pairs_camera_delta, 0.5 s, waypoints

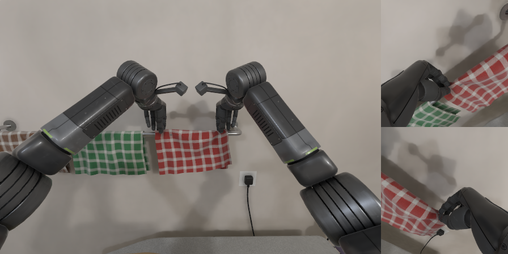R 106 7 586, -2 87 49, -5 -49 87, 0, tips 16 44 124, 21 58 126, 4 60 126, -13 55 121, -28 54 110. L -102 7 583, 1 87 49, -5 49 -87, 0, tips 15 -44 125, 21 -58 126, 4 -58 126, -13 -54 121, -27 -52 109. Base. Head 0 14. Camera 1533, 0 -97 -25

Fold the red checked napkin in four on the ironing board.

R: position x=-2 y=-21 z=-7 rotation rx=-0.1 ry=+0.0 rz=+0.0 thumb thumb_x=+0 thumb_y=+12 thumb_z=-4 index index_x=+0 index_y=-8 index_z=-3 middle middle_x=+0 middle_y=-3 middle_z=-1 ring ring_x=+0 ring_y=+0 ring_z=+0 little little_x=+0 little_y=+0 little_z=+0 | L: position x=+0 y=-19 z=-7 rotation rx=-0.3 ry=+0.0 rz=+0.0 thumb thumb_x=+1 thumb_y=-14 thumb_z=-4 index index_x=+0 index_y=+11 index_z=-3 middle middle_x=+1 middle_y=+5 middle_z=-2 ring ring_x=+0 ring_y=+1 ring_z=+0 little little_x=+0 little_y=+0 little_z=+0 | base forward=+0 left=+0 turn_left=+0.0
